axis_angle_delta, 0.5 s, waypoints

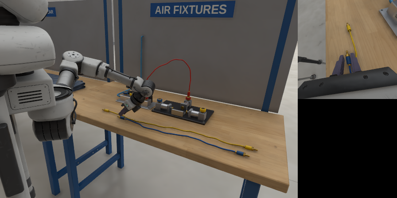R 608 236 38, -28 62 -73, 91 42 0, 20. Camera 156 -655 490, 54 77 -35, 83 -56 2

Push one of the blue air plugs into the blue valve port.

position: -0.1 0.0 -2.3; rotation: 0.00 0.00 1.00 0.5
